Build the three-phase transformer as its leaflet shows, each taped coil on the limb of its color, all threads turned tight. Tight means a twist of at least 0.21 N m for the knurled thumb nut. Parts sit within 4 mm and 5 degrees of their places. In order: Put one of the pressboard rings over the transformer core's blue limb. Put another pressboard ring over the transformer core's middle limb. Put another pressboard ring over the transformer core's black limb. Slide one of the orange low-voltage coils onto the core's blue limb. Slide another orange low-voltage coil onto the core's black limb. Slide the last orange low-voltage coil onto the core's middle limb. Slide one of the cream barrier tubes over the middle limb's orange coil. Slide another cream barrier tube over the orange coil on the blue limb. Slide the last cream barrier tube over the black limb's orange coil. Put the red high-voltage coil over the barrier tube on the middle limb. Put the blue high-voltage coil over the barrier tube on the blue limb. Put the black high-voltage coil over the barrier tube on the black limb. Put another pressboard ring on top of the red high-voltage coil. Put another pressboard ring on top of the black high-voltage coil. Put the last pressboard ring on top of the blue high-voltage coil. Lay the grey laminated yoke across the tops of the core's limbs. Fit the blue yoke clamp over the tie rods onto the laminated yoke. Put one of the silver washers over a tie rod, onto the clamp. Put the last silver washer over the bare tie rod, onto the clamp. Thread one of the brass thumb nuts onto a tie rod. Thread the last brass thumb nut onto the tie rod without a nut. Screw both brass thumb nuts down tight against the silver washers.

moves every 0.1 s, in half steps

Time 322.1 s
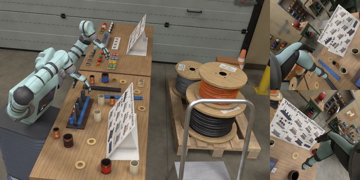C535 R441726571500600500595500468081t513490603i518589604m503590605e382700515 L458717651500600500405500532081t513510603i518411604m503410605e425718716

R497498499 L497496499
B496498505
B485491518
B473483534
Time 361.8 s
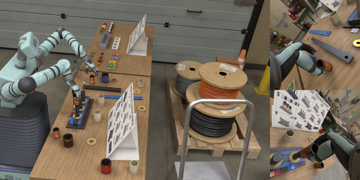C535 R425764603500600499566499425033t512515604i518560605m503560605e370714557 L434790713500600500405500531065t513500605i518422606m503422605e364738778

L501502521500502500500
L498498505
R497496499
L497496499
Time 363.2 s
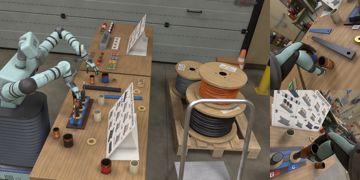C535 R425768603500600499566499425033t512515604i518560605m503560605e371715556 L434791716500600500405500532065t513500605i518422606m503422605e362738779

R497518499
R497520499
R497524499
R497536499
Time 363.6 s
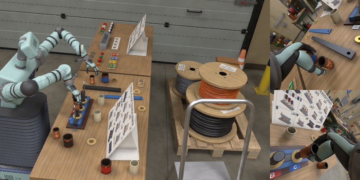C535 R425773603500600499566499425033t512515604i518560605m503560605e373718556 L434790716500600500405500532065t513500605i518422606m503422605e362738779

R497546499
R497550499
R496548499
R496536501
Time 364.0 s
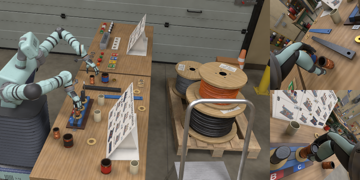C535 R425786603500600499566499425033t512515604i518560605m503560605e377723556 L434791716500600500405500532065t513500605i518422606m503422605e362738779

R498522501
R496510499
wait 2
R497496499
hold
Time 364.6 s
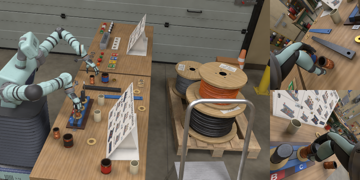C535 R425788603500600499566499425033t512515604i518560605m503560605e378724556 L434791716500600500405500532065t513500605i518422606m503422605e362738779

hold
hold
R497496499
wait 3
Rt500512498i499491498m501496499 L497500499m500501500
R497498499t500506499i499496499m501498499 L496520499t500495500i500505500m500506500
R498498501t500499500i501500500m499500500 L496538501t500489500i500511500m500512500
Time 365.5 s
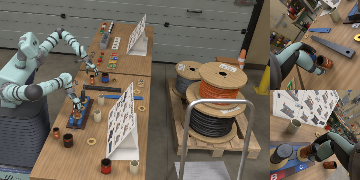C535 R425788603500600499566499425034t512515604i518561605m504561605e378724555 L434794716500600500405500532060t513497605i518425606m503426605e362739779

Ri500501500m499501500 L498538501t500489500i500511500m500512500
R497492499t500498500i500501500m500502500 L499530498t500490500i500511500m500512500
R496474499t500498500i500502500m500502500 L497516499t500490500i500512500m500512500
R496452499t500497500i500503500m500503500 L497504499t500490500i500508500m500505500
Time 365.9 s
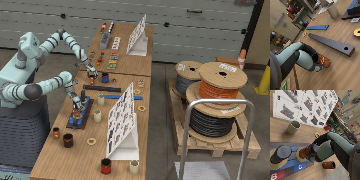C535 R425786603500600499566499425038t512513604i518563605m503563605e377723556 L434800716500600500405500532035t513486605i518437606m503439605e363741779

R497430499t500492500i500509500m500509500 Lt500496500i500502500m500501500
R497416499t501489500i500513500m500513500 Lt501496499i500504499m500501499
R496418495500502500500t501492500 Lt501491498i500508498m500504499
R493426492500506500500 Lt501488497i500510497m500505498
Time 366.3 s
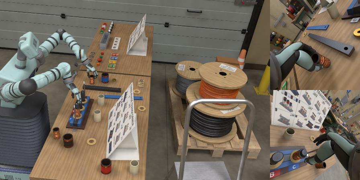C535 R425768602500600500565500424060t513503605i518576605m503575605e371716556 L434800716500600500405500532033t513485605i518439606m503440605e364741779

R488446485500512500500 L497494499
R483466476500518500500m501501500 L497488499t501486497i499511498m500506499
R477482466500524500500 L497474499
R473492459500528500500i499500500 L497462499
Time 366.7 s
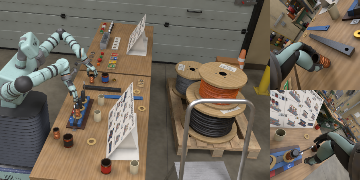C535 R422762598500600500555500416062t513502604i518577605m504577605e367712555 L434798716500600500405500532032t513485604i518440605m503441605e363740779

R471504455498532501500 L497458499
R471514453498536501500 L497466499
R468526452500536500500 L499478498
R468534452500534500500
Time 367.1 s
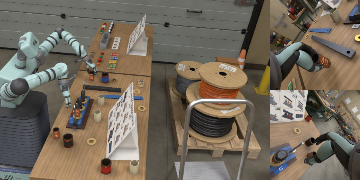C535 R415765587500600500531500405062t513502604i517577605m504577605e363713550 L434792716500600500405500532032t513485604i518440606m503441606e362739779

R468538452500534500500
R469540454500536500500
R469542454499536503500
R468542452499534503500
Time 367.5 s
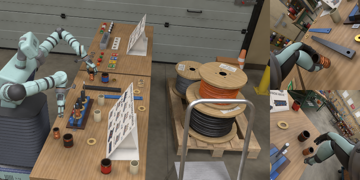C535 R409775577500600500504500400062t513502604i517577605m504577605e361718545 L434792716500600500405500532032t513485604i518440606m503441606e362739779

R469540454500534500500
R469540454500534500500
R471536459500530500500
R475530464500526500500
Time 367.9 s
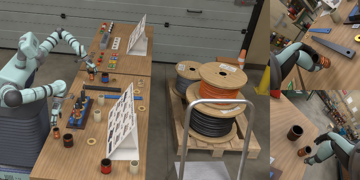C535 R402785566500600500477500403062t513502604i517577605m504577605e357723539 L434792716500600500405500532032t513485604i518440606m503441606e362739779

R482522473498522501500
R487516481498516501500
R492506490
R495500498
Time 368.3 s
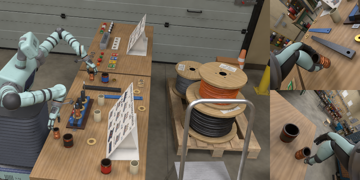C535 R400788562500600500468499405062t513502604i517577605m504577605e356726536 L434792716500600500405500532032t513485604i518440606m503441606e362739779

hold
hold
R497512499
R497530499
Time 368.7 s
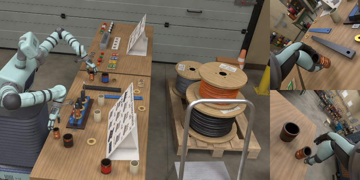C535 R400791562500600499468499405062t513502604i517577605m504577605e356727536 L434792716500600500405500532032t513485604i518440606m503441606e362739779

R497538499
R497540499
R498532501
R498522501
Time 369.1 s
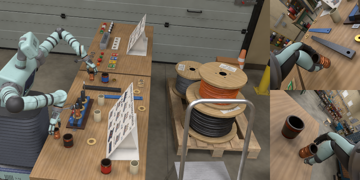C535 R400799562499600499468499405062t513502604i517577605m504577605e359731536 L434792716500600500405500532032t513485604i518440606m503441606e362739779

R497510499
hold
hold
Rt500503500i500497500m500497500 L496482482500496500500
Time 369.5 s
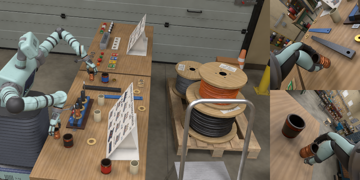C535 R400800562500600499468499405062t513502604i517577605m504577605e359731536 L434792716500600500405500532032t513485604i518440606m503441606e362739779

Rt500509500i500491500m500492500 L495464462500492500500
Rt500512500i500488500m500488500 L492452443500490500500
Rt500512500i500488500m500488500 L492442431500486500500
Rt500511500i500488500m500488500 L492436424502484499500e555464451
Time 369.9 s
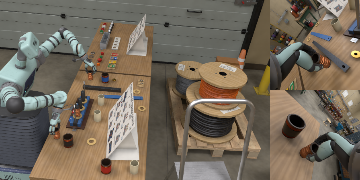C535 R400800562500600499468499405037t513514605i517563605m504564605e359731536 L433781702500600500403500523032t513485604i518440606m503441606e370736774

Rt500510500i500495500m500495500 L491434420502484499500
Rt500497500i500501500m500497500 L490432419500484500500
Rt500503499i500496499m500499499 L488432419500484500500
Rt501509498i500492499m500497499 L489432421499484498500
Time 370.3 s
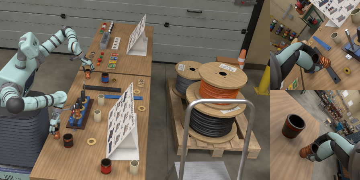C535 R400800562500600499468499405034t513515605i517562605m504561605e359731536 L431767684500600501401500510032t513485604i518440606m503441606e381725759

R498494501t501515497i500490498m500496498 L491432420499484498500
R496480501 L490434419500482500500
R496466501t501515497i500489498m500495499 L489440417500482500500
R496462501 L488454413499482498500
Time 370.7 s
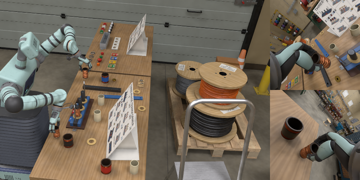C535 R400797562500600500468499405032t513516604i518561605m504560605e358730536 L430755668499600501400499498032t513485604i518440606m503441606e386713740

R498466501t501514497 L489472409499482498500
R498478501 L489494417499484498500
R498490501 L492512431499486498500
L493532450497490499500
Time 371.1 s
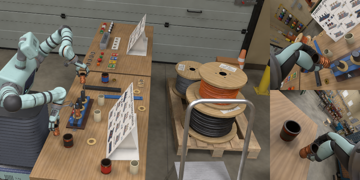C535 R400793562500600500468500405032t513516604i518561606m504560605e357728536 L428755647500600501401500484032t513485604i518440606m503441606e387707719

L494546466497492499500t500486498m501506498
L496544482
L495534491
L496518499
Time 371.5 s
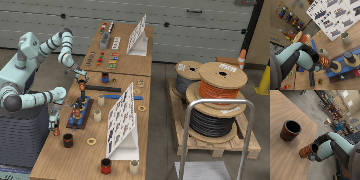C535 R400793562500600500468499405032t513516604i518561606m504560605e357728536 L428764643500600501402500481032t512486605i518440606m504442605e390709712

hold
hold
hold
L499496503500498500500
hold
